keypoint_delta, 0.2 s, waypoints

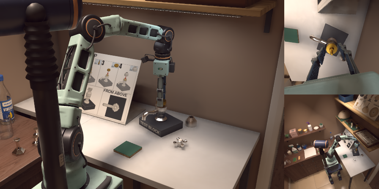R 84 555 1248, 0 100 0, 22 0 98, 53. Base. Camera 689, 0 39 92, 100 0 0

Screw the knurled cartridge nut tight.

R500500500501499501501499501 B500500500
